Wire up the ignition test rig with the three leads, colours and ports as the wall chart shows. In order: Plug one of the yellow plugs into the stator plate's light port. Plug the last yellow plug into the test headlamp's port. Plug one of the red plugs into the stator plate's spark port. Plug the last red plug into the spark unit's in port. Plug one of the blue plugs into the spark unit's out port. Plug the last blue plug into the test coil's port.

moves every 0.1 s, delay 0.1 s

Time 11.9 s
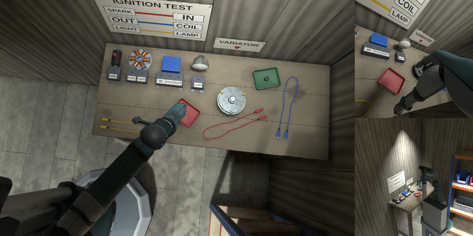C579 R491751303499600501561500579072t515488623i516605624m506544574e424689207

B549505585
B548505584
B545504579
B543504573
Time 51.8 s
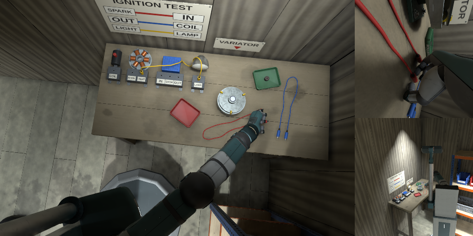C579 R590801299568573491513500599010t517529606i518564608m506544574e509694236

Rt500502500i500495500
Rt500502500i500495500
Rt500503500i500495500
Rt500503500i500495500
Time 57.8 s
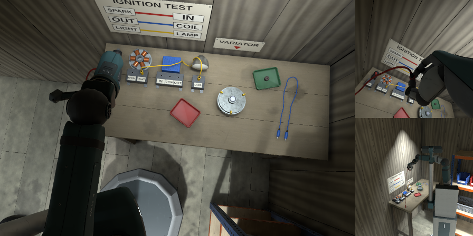C579 R456674312486598511532494594001t518535606i519558609m506545563e446630190

R558539492505519505500
R559539491505519504500
R559539491505519504500
R557538491505518504500
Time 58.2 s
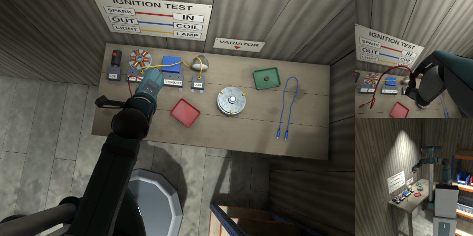C579 R478690309483596522558492581001t518535606i519558609m506545563e447630189

R548532492505515503500
R536523494504511502500
R521512496
Rt502522486
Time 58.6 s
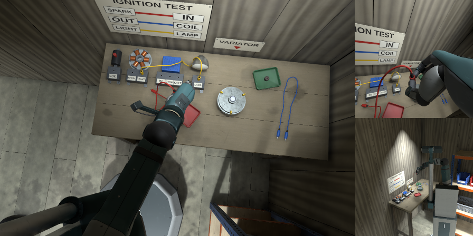C579 R498704307483593533575490565001t518535606i519558609m506545563e451630194

R503501498t502519489i505479483m500501499
Rt501515492i504482486m500501498
Rt500511494i503486489
R501499500500500500500t500510495i503486490
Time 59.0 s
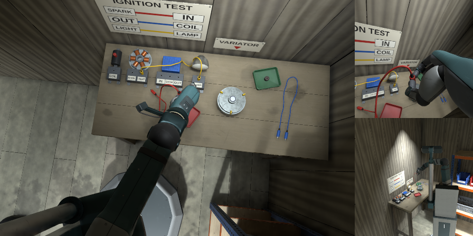C579 R499704307484593533575490565002t518535606i518557609m506546562e451630194

Rm500500501
hold
hold
hold
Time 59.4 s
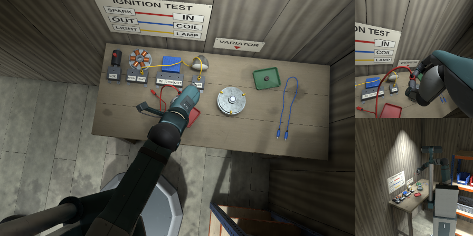C579 R499704307484593533575490565002t518534606i519557608m506546562e451630194

hold
hold
R499496484496502502500
R498495468491503505500
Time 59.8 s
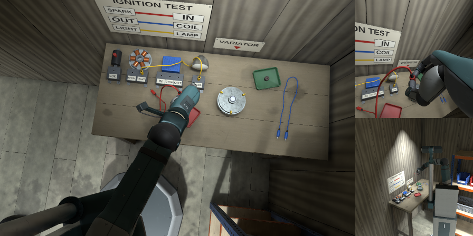C579 R499704307484593533575490565002t518534606i519557608m506546562e451630194

R497503460490506508500t501512495i503485489m500499501
R497518463491507509500t501514493i504483487
R497536483496507507500t501517491i504481485
R497549505501506505500t502520489i505479483
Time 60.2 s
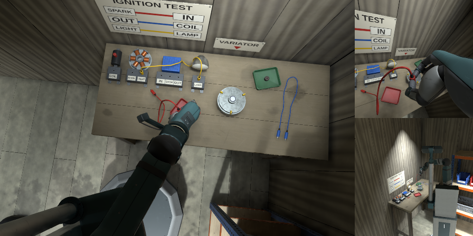C579 R498707292477595523580505559002t518534606i518557608m506545563e447629187

R497555518505505504500t502519489
R496554522507504503500t501515492i504482486m500500499
R493549527508504503500t501517491i504481485
R491544533508503504500t502520489i505479483
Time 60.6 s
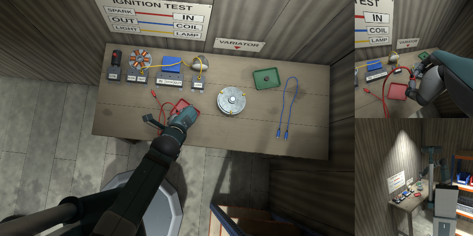C579 R496728297473592529584508553002t518534606i519557608m506545563e453631198

R488538541508502504500t502522487i505478480
R486531546509502505500t503524485i506476478
R484523549509502505500
R483519552509501505500m500500501
